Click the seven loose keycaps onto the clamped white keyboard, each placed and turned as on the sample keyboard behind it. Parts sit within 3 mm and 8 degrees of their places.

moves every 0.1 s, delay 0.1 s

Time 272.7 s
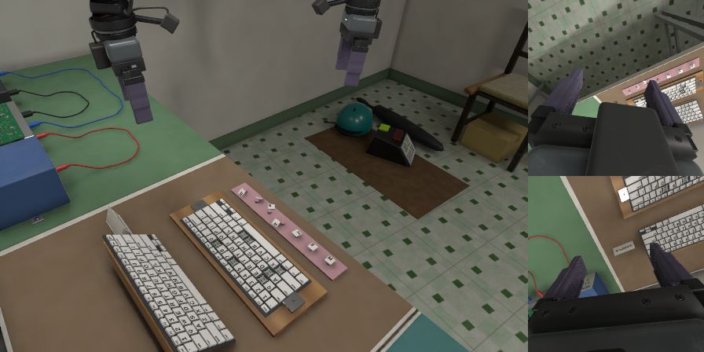C539 R442581398505600498547496412094e375483420 L547582441493600493501493400094e530546531

hold
B503500500
B511501500
B522503500
B533504499
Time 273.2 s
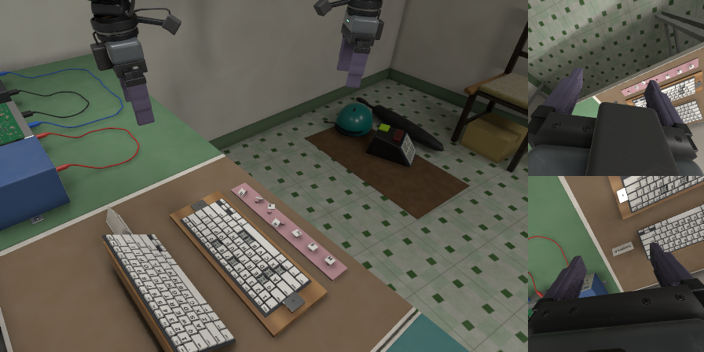C539 R444581396505600499547496412094e376483419 L548583439493600493501493400094e531546529

B542505499
B550505499
B557506500
B562507500
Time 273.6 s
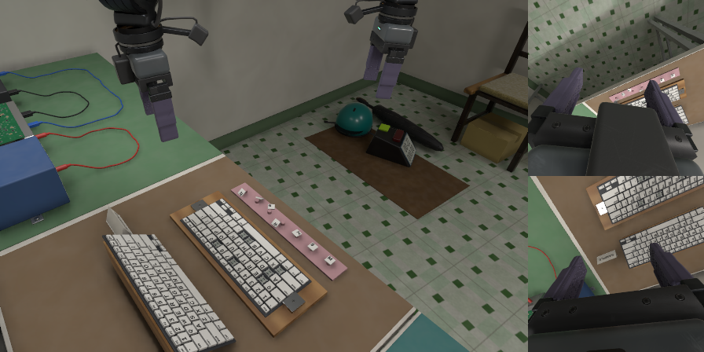C539 R458581382505600498546496412094e388483407 L562582425493600493501493400094e544546517

B565507499
B565507499
B564507499
B561507499
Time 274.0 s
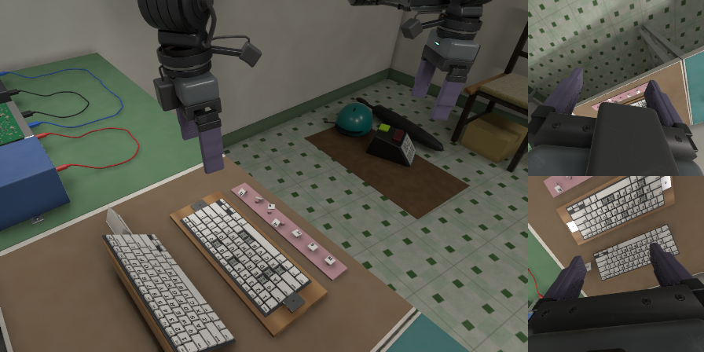C539 R479581362505600498546496411094e409483387 L583582405493600493500493400094e564546497

B557507499
B550506499
B543505499
B534504500
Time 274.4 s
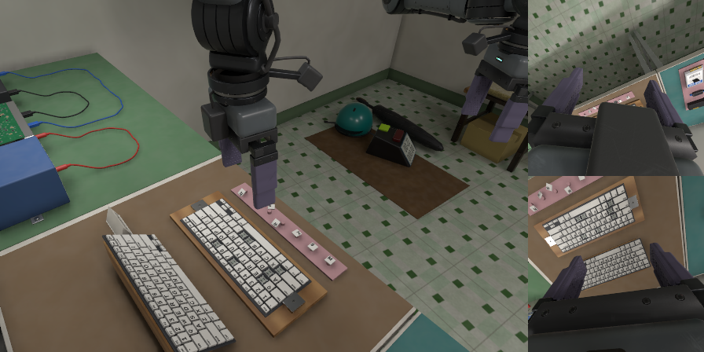C539 R496581345505600498546496411094e427483369 L601582388493600493500493400094e583546479

B524502500
B513501500
hold
hold
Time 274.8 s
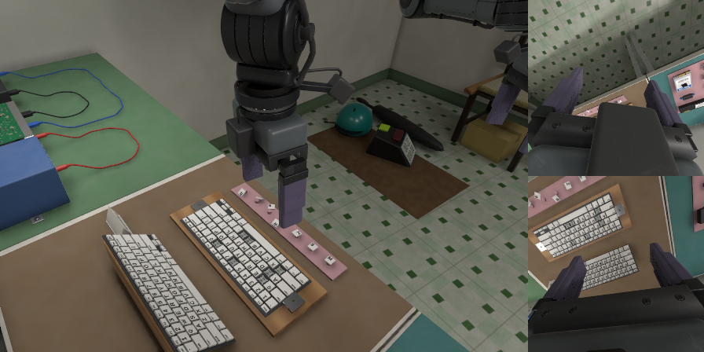C539 R502581338505600498546496411094e435483361 L607582381493600493500493400094e591546471

hold
hold
hold
hold
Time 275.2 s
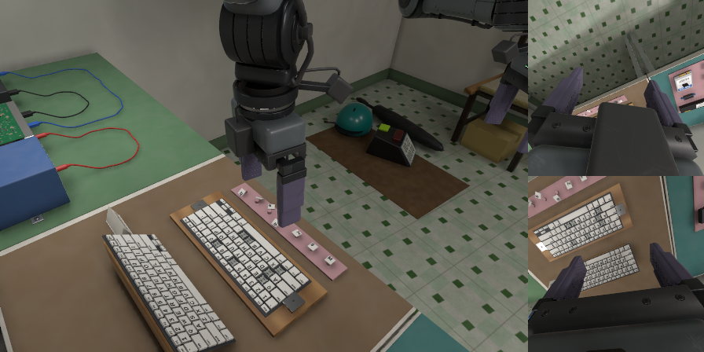C539 R502581339505600498546496411094e435483362 L607582381493600493500493400094e591546471

R499502505499503498500
R497505510498507496500
R495508515497511494500
R494510517496513493500
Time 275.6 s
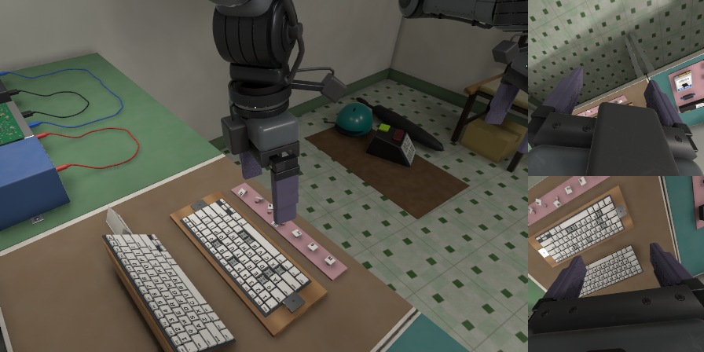C539 R501582342509600496539493408094e433480363 L607582381493600493500493400094e591546471

R494510519497514492500
R494510519497514491500
R494510519497514491500
R494510520498514491500
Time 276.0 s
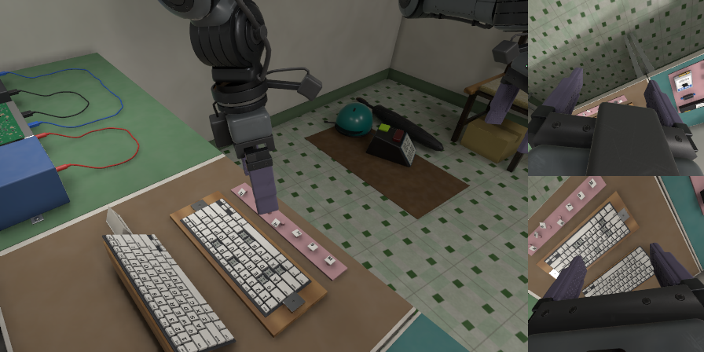C539 R499587350519597488518484403094e429471365 L607582381493600493500493400094e591546471

R495509520498514490500
R494509519498513490500
R494510519499513490500
R494509518499513489500
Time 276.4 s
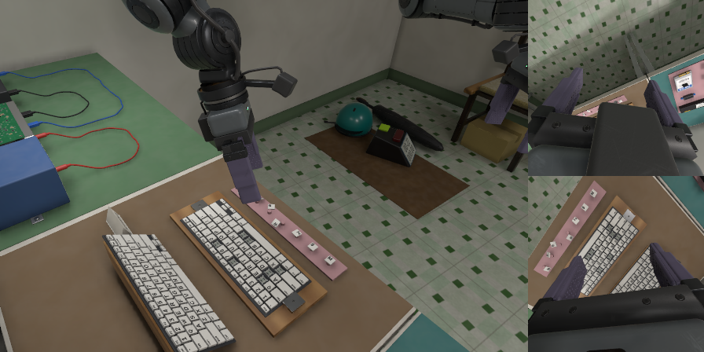C539 R496591359529594480495481402094e427467367 L607582381493600493500493400094e591546471

R495509518499513489500
R494509519500513489500
R494510519500513489500
R494510518500513489500
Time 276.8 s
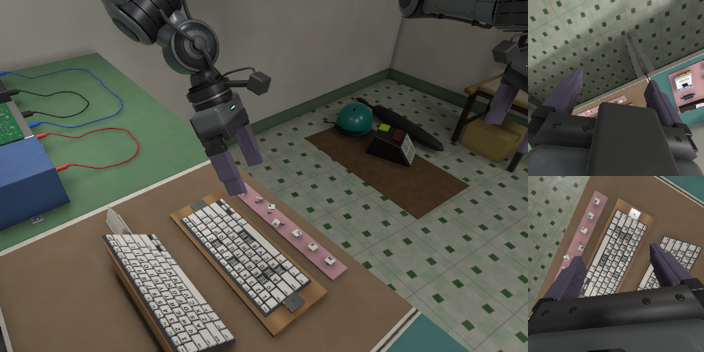C539 R494595366538589474475483405094e426470368 L607582381493600493500493400094e591546471

R494509519500512488500
R494509519501512488500
R494509519501512488500
R494509519501511488500
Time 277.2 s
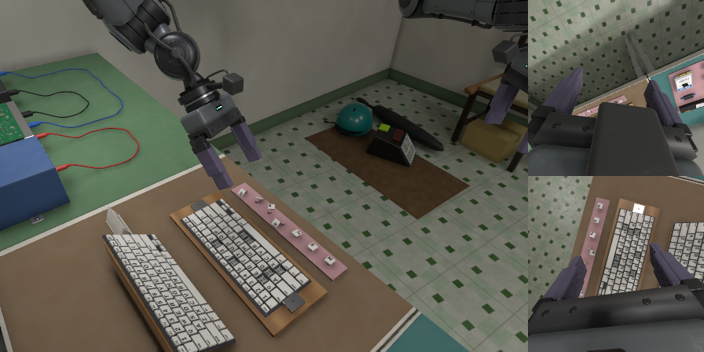C539 R491600376548581466453491412094e425480372 L607582381493600493500493400094e591546471

R495507516502509490500
R496505511501506493500
R498503505500503496500
hold
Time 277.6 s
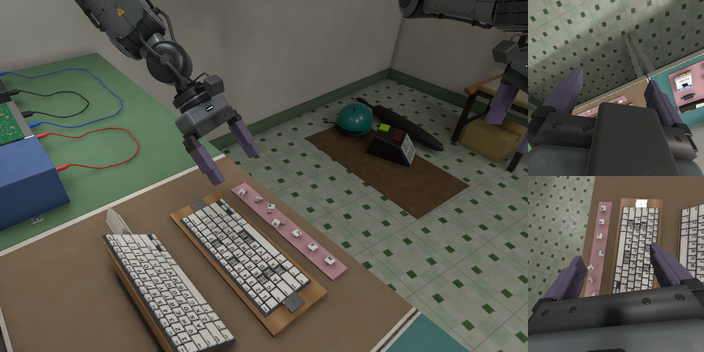C539 R489602382554574461442499419094e423489377 L607582381493600493500493400094e591546471

R500500500
hold
R501501500500501500500
R507507498501503500500
R515515496501505501460
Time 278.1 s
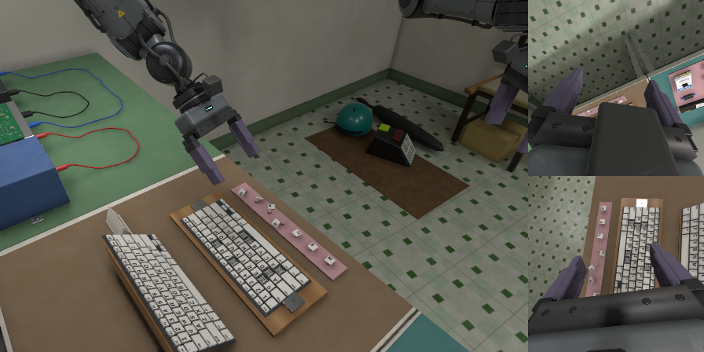C539 R489603382554574460441500419094e423490377 L607582381493600493500493400094e591546471

R525525494501508501460
R533532493501510501460
R537536492501511501500
R537536491501512502500
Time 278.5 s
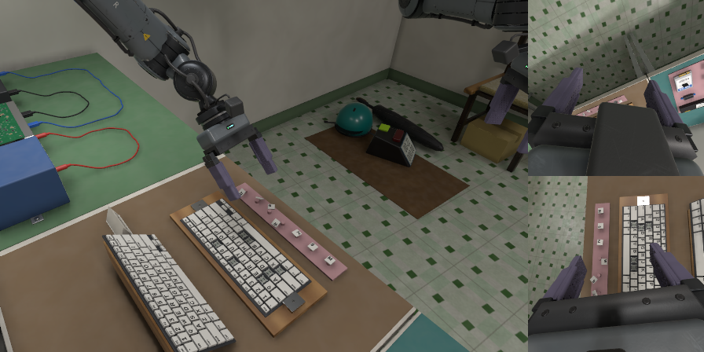C539 R499613380549575456433500426094e426503382 L607582381493600493500493400094e591546471

R536536492501512502460
R534534492501511501460
R527527493501509501471
R518518496501507501500
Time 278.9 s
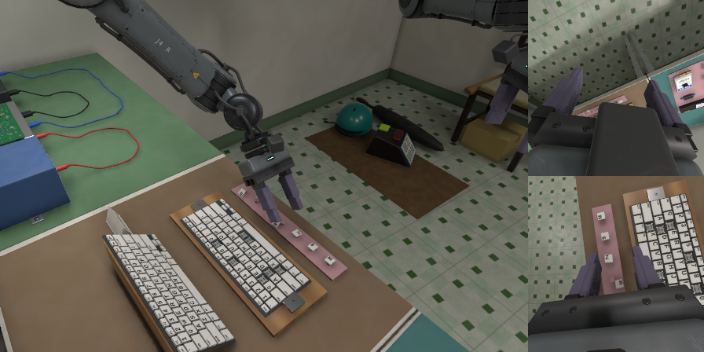C539 R515629376539577449421500439040e437523389 L607582381493600493500493400094e591546471

R509509498501504501500
hold
hold
hold
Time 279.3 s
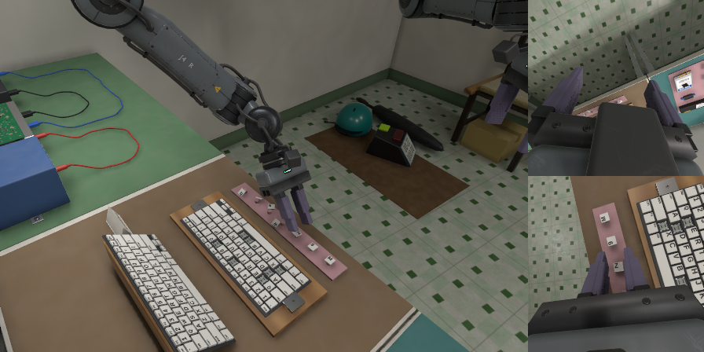C539 R520634374535578447417500445025e442529392 L607582381493600493500493400094e591546471

hold
hold
R500506500
R501512501500499500500
R502512501
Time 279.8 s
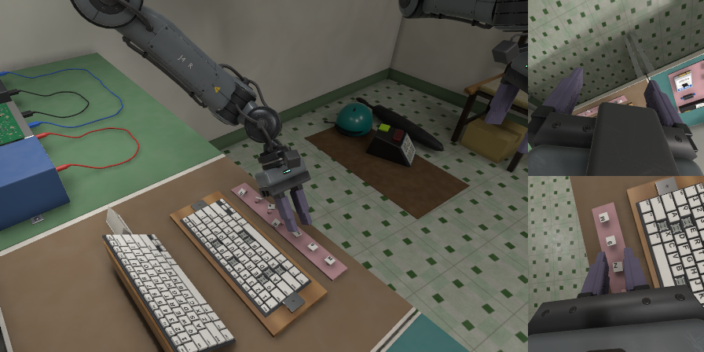C539 R520635374535578448417500445025e442529392 L607582381493600493500493400094e591546471

R501508501
R500505500
hold
R500501500
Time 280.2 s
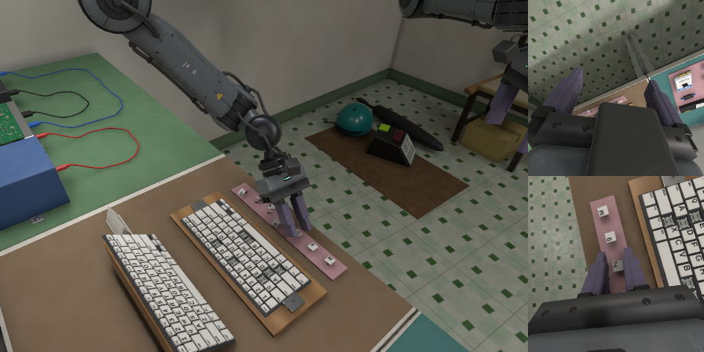C539 R520639375535578448417500444025e444531394 L607582381493600493500493400094e591546471

R500500500500500500488
hold
hold
hold
hold
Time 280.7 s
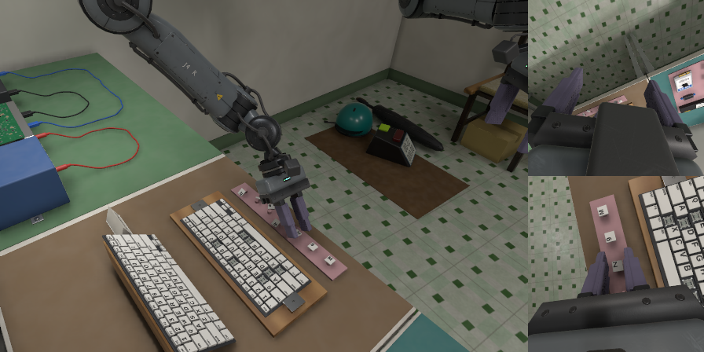C539 R520639375535578448417500444023e444531394 L607582381493600493500493400094e591546471

hold
hold
R500500500500500500496
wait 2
R499492500500504500500
R499484500500509500500
R498487498500514500500e502503504
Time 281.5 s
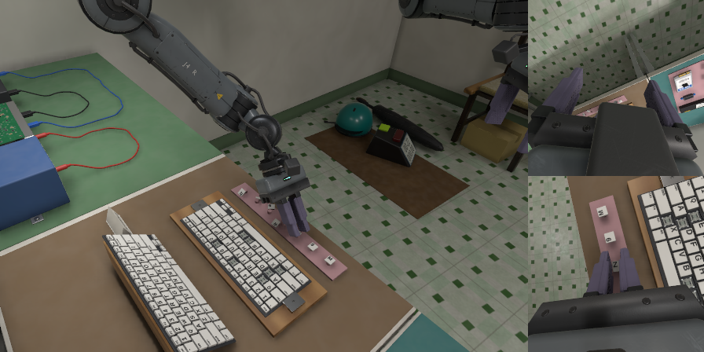C539 R520638375534578447416500446015e444531394 L607582381493600493500493400094e591546471

R498493495500517500500
R497497493499519500500
R495500491499519500500
R494501490500519500500
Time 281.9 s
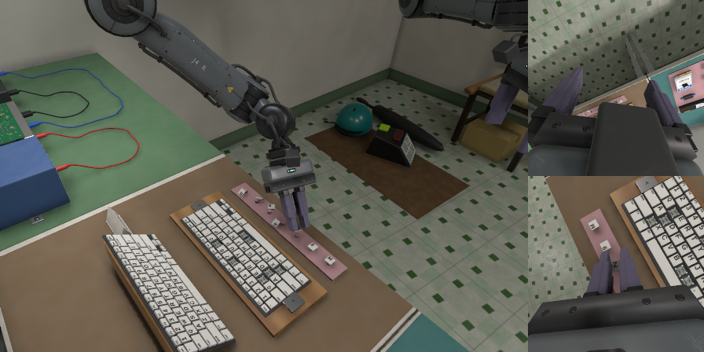C539 R519633373520578440405500468015e446534397 L607582381493600493500493400094e591546471

R493500487500519500500
R493499486500519500500
R493500486500519500500
R493500486500519500500
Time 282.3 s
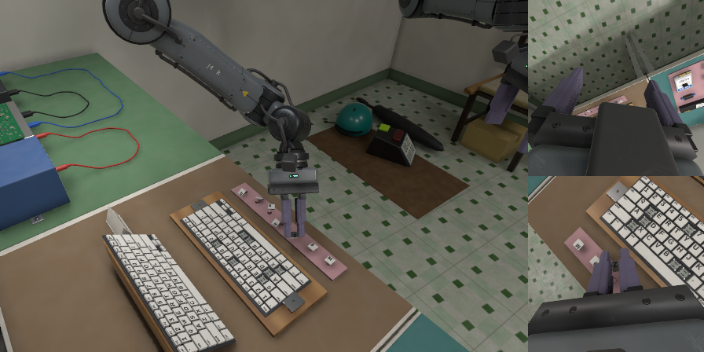C539 R516634367503578437400500496015e450538401 L607582381493600493500493400094e591546471

R493500486500519500500
R492500487500519501500
R493500487500519501500
R493500487500519500500
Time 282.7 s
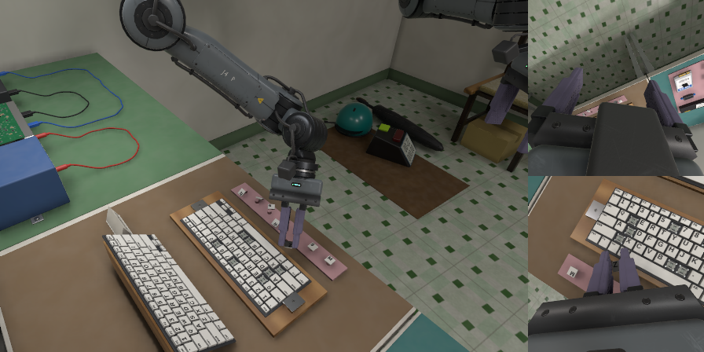C539 R512634362484578439403500525015e456541403 L607582381493600493500493400094e591546471

R493500487500519500500
R493500487500519500500
R494500487500519500500
R494501489500519500500
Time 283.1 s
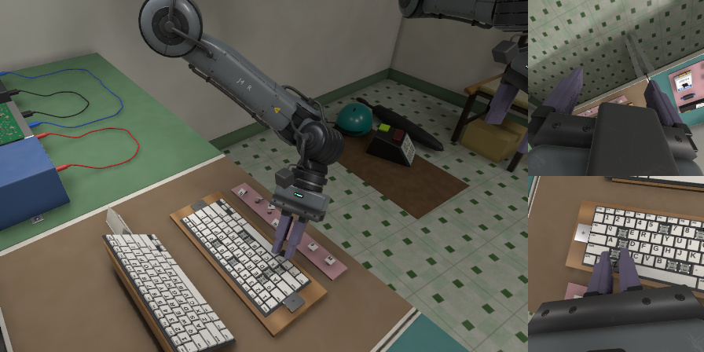C539 R510634357469578445413500549015e463544404 L607582381493600493500493400094e591546471

R495503492500518500500
R496505495500516501500
R498506497500512501500
R499506499500507500500
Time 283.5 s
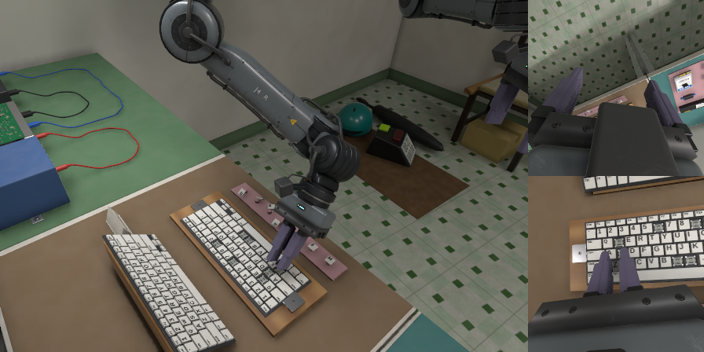C539 R507635352454577457432500573015e472547404 L607582381493600493500493400094e591546471

R500506500
R499504500
hold
hold
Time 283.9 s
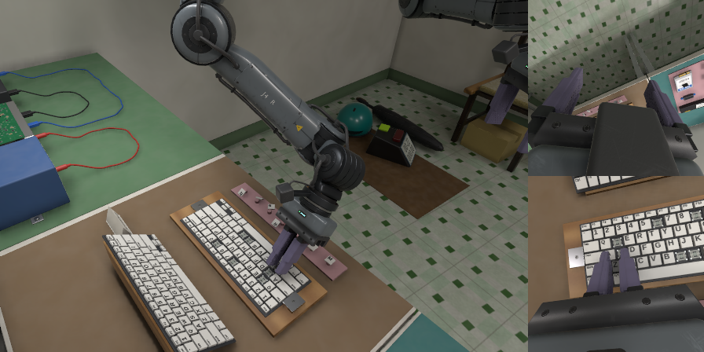C539 R507637352451577460436500577015e475548405 L607582381493600493500493400094e591546471

hold
R500501500
R500502499500500500510
R500501499500500500506
R500500500
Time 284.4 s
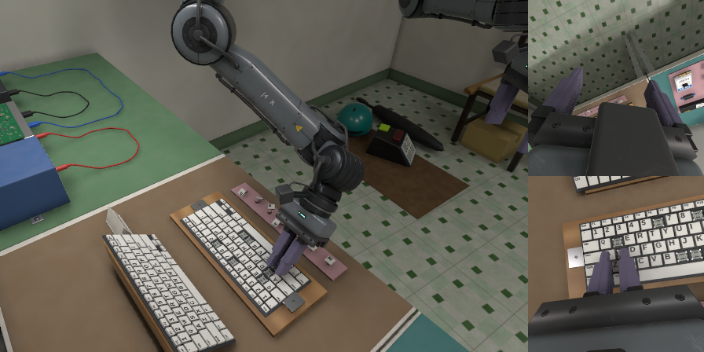C539 R507638352451577460436500577015e475548405 L607582381493600493500493400094e591546471

hold
hold
hold
R500498500
R501496500500500500479
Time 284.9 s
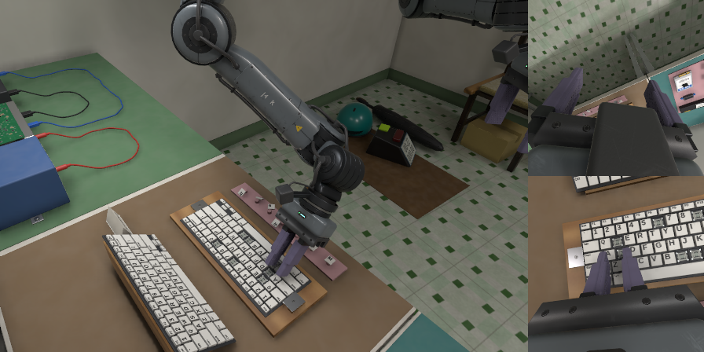C539 R507638352451577460436500577021e475548405 L607582381493600493500493400094e591546471

R501497500
R500499500
hold
hold
R500503500
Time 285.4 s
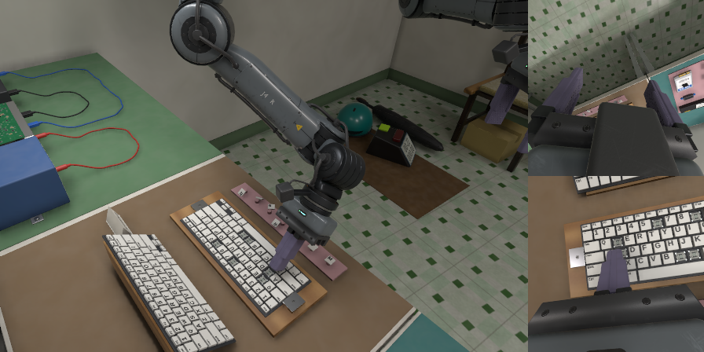C539 R507637352451578460436500577000e475548405 L607582381493600493500493400094e591546471

R500507500
R500509500
R500510500
R500510500
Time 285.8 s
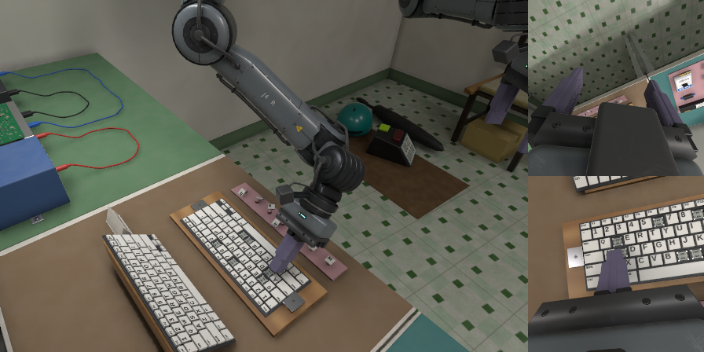C539 R507638352451577460437500577000e476548406 L607582381493600493500493400094e591546471

hold
hold
hold
R500501500500495499500
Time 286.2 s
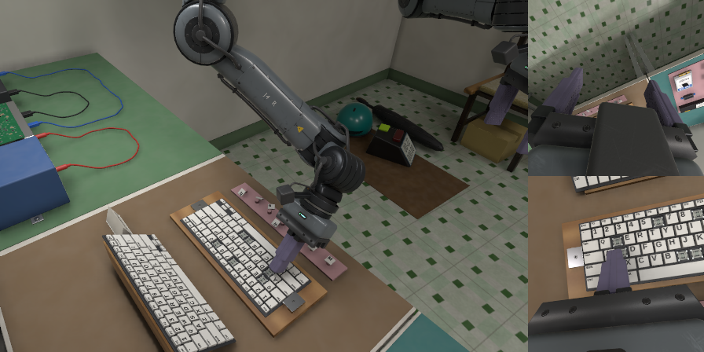C539 R507638352450577460437500577000e476548405 L606583381493600493500493400094e591546471

R500494500500491499525
R500488506501487499500
R499486513501484499500
R498492527501482499500
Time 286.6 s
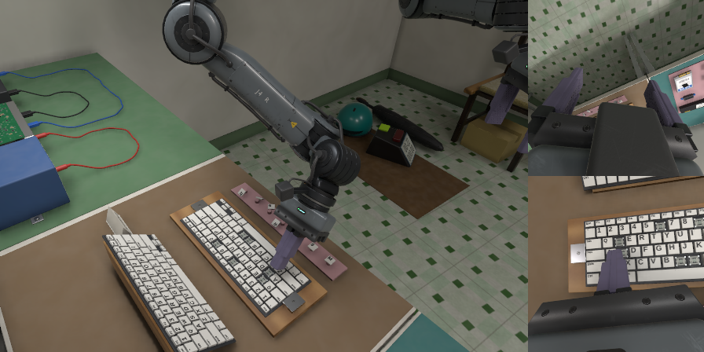C539 R507636353456578455428500569000e470547404 L607582381493600493500493400094e591546471

R498498538501482499500e476493509
R497501543501482499500
R497501542500483500500
R497500541500483500500
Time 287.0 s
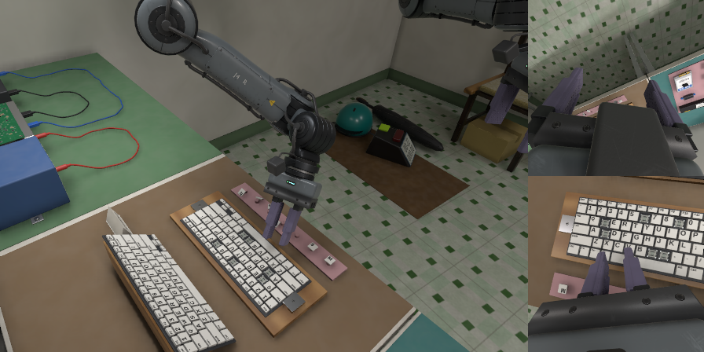C539 R506634368471579446412500547025e458543407 L607582381493600493500493400094e591546471

R498500542501482500500
R497502542501482500500
R498504540500483499500e487496515
R499505531501485500500e488497517
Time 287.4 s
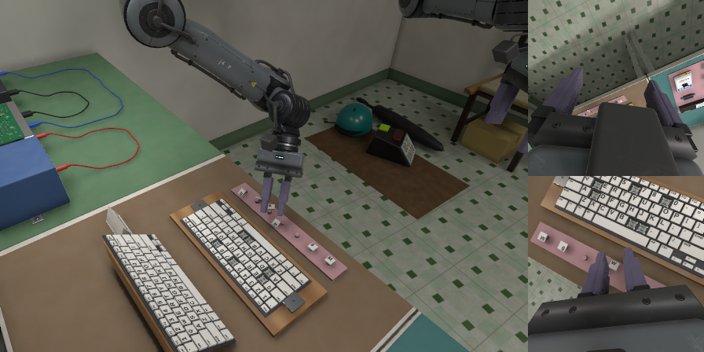C539 R505634386487579441402500522025e452541411 L607582381493600493500493400094e591546471

R499505521501489500500e491497511
R500503509500494500500
hold
hold
